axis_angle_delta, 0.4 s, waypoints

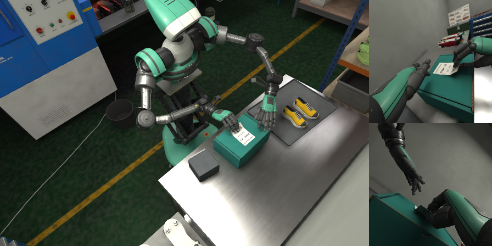R 543 -69 1024, 82 4 -57, 57 6 82, 0, tips 16 42 123, 20 52 125, 4 51 125, -12 47 121, -28 50 109. L 593 48 1026, -5 -37 -93, -67 70 -24, 11, tips 55 -104 74, 21 -106 124, 4 -153 102, -18 -145 98, -40 -123 85. Base. Camera 989 -685 2065, -50 34 -79, 66 75 -10

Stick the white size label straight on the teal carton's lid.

right position: 0.0 -0.3 -0.2; rotation: 0.18 0.14 0.97 0.5; thumb: 0.1 1.4 -0.6; index: 0.0 -0.8 -0.4; middle: 0.0 -0.6 -0.4; ring: 0.0 -0.3 -0.2; little: 0.0 0.0 0.0
left position: -0.1 -0.1 -0.1; rotation: -0.34 0.89 -0.30 0.7; thumb: 0.0 0.0 0.0; index: 0.0 0.0 0.0; middle: 0.0 0.0 0.0; ring: 0.0 0.0 0.0; little: 0.0 0.1 0.0
base: 0.1 0.1 0.0
